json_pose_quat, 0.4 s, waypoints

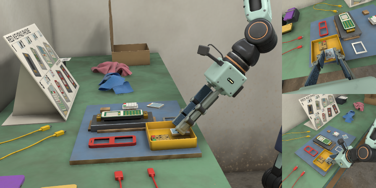R 648 104 50, 65 -22 -73, -32 -95 -1, 35. Camera 1084 879 375, -37 -89 -27, -92 40 -4
{"arm": {"position": [0.648, 0.104, 0.050], "rotation": [0.057, 0.916, -0.153, 0.366], "gripper": 0.035}}

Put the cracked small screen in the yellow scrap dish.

{"arm": {"position": [0.648, 0.104, 0.040], "rotation": [0.056, 0.918, -0.149, 0.363], "gripper": 0.025}}
